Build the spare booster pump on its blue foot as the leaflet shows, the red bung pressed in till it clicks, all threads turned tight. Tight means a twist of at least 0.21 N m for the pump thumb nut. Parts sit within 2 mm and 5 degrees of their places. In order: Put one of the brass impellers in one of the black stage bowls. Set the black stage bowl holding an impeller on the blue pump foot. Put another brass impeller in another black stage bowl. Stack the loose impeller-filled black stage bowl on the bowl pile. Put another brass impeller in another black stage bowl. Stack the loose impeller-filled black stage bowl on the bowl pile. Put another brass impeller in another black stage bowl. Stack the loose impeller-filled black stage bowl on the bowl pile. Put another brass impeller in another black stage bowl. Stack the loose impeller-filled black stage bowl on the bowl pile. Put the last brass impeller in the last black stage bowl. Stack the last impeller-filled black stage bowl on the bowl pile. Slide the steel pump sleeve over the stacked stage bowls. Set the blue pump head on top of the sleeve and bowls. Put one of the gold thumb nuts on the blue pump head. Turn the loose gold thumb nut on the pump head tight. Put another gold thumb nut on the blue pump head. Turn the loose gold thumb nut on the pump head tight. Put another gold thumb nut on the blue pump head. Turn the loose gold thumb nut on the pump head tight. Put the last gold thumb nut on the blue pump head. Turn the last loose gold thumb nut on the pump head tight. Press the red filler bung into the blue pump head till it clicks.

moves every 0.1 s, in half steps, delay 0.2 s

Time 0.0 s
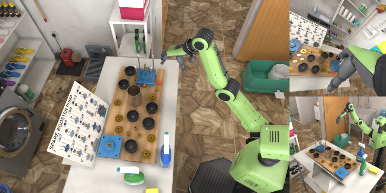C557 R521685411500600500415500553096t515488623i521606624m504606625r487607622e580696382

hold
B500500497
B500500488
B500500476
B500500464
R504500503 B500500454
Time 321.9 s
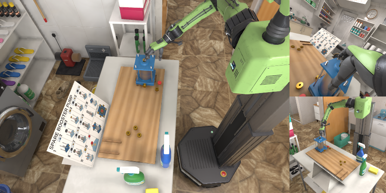C557 R496740476467591475414460469073t515490624i518604624m505551599r490541566e591665506

hold
hold
hold
hold
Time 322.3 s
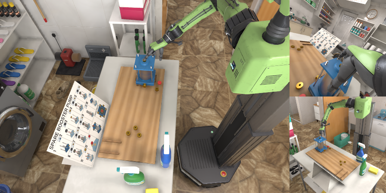C557 R496740476467591475414460469072t515487623i516606624m506544574r490541566e591665506

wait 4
R500492500500494500500t500513502i499487502
R500484500500488500500t500518502i499483502
R503480496503480501500i500484501
R510482488507472501500t500511500i500489500
R523496475513470500500t500511500i500490500
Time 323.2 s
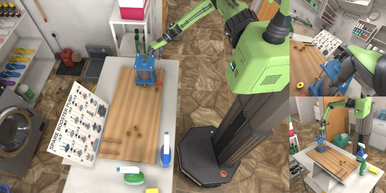C557 R496738476468591473416460464052t515501625i515592626m506544574r490541566e589662507

R536514464521472501500t500513500i500489500
R547532456526478503500t500511500i500490500
R552542456530486505500t501505499i501494499m500500499
R545546466529500508500t500499500i500497500m500499500
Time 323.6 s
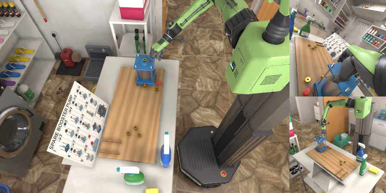C557 R502739470473594478426465442031t515515625i515578626m506544574r490541566e585656508

R537546481525516510500t500499500i500497500m500499500
R531544491522526507500t500510498i501488498m500500499r500500499
R524540495517530503500t500503500i499500500m500501500r500499500
R522536495515532499500i500503500
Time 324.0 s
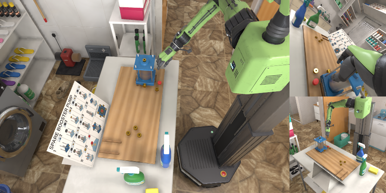C557 R511749465467594498425473439026t515517625i515573625m506543574r490541566e594663507

R521534494513534495500m500500501r500500501
R523534488510534493500i500502500
R523536484506534490500
R520536481507534487500
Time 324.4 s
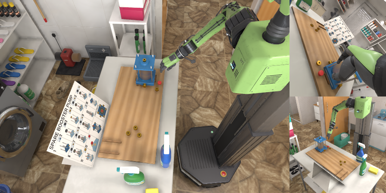C557 R517758464471594518411481460024t515520625i515574625m506544574r490540566e611684495

R513538478505532484500
R497546468503532483500
R477554463500528482500
R447554462497522486500
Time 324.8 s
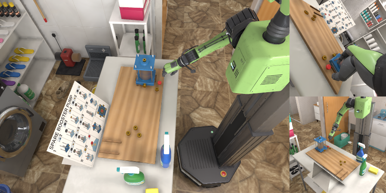C557 R520765461485595526403490479024t515520625i515574625m506543574r490540566e617698481

R425548466497514490500
R425536475497506495500
R440524483496504497500
R463512489
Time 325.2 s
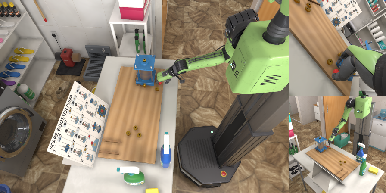C557 R507777452498597525400500493024t515520625i515574625m506543574r490540566e604719455

R483504493
hold
hold
hold
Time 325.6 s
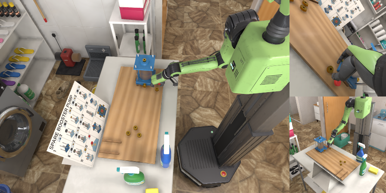C557 R502779451499597524400501494024t515520625i515574625m506543574r490540566e598721452

hold
hold
R500516500500498500500
R500534500500496500500
R500540500500496500500
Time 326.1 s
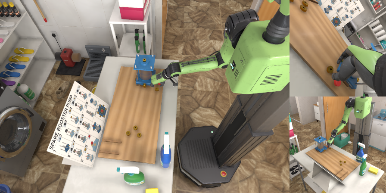C557 R502779451499597524400500494024t515520625i515574625m506543574r490540566e598721452

R500536500
R500526500500498500500
R500514500
hold
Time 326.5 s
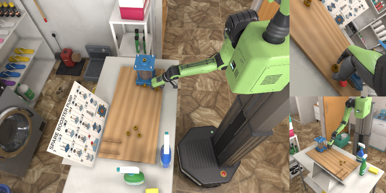C557 R502787451498597524400500492024t515520625i515574625m506543574r490540566e597722450

hold
Rt500505500i500497500
Rt500506500i500490500
Rt500506500
Rt500505500i500496500
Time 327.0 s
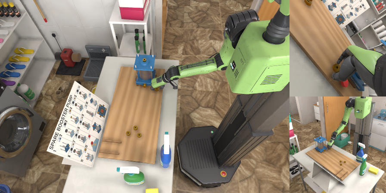C557 R502788451498597524400500492023t515520625i515573625m506543574r490540566e597722449

Rt500505500i500501500
Rt500501500i500499500
Rt500504499i500494499m500500499r500500499
Rt501508498i501489498m500500497r500500497
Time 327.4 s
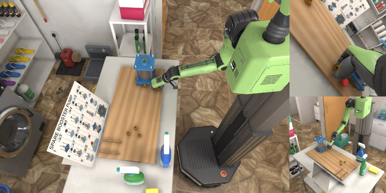C557 R502788451498597524400500492013t515527625i515566625m506543574r490540566e597722449

Rt501510497i502489497
Rt501511497i502489497m500500497r500500497
Rm500500497r500500497
Rt501511497m500500497r500500497
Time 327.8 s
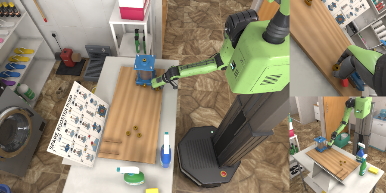C557 R502788451498597524400500492011t515528624i515564625m506543572r490540564e597722449

Rm500500497r500500497
R499498498
R499484498m500500497r500501497
R501468493
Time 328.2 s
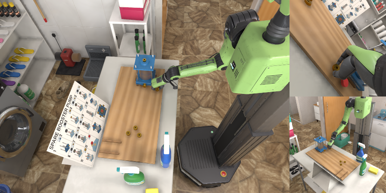C557 R502788451498597524400500492011t515528624i516564625m507544568r490540560e597722449

R503456470500496500500m500500497r500501498
R504448446500490500500
R501444435500486500500i501489497m500501498r500501498
R493444441500486500500
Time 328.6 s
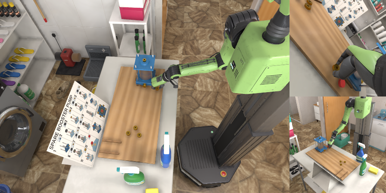C557 R502781447498597524401500489011t515528624i516564625m507544565r490541557e599723447

R473436469502496499500
R456424502501506497500
R447420529501516497500
R447422545502522499500
